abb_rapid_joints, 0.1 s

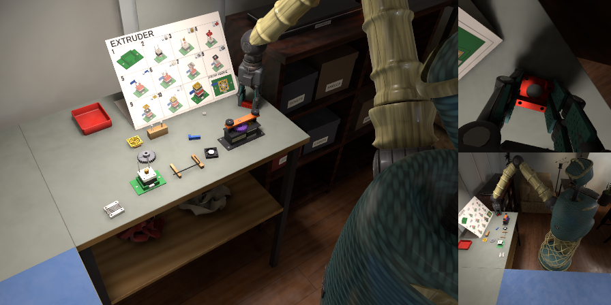R joints 160 44 -34 103 -34 -37 -107, 513 -745 19, 2 -1 -100, -99 11 -2, 41. Torso joints 556. Base. Camera 293 447 895, 17 -71 -68, -97 -26 2
MoveAbsJ [159.7,44.2,-34.4,102.7,-34.0,-37.0,-106.8], vmax, fine, tool0;
g_MoveTo 41.3;
Set_torso [556.5];
Set_base [0.0,0.0,0.0];

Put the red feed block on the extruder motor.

MoveAbsJ [160.9,43.6,-34.7,102.8,-33.7,-37.9,-107.0], vmax, fine, tool0;
g_MoveTo 31.5;
Set_base [0.2,0.0,0.0];
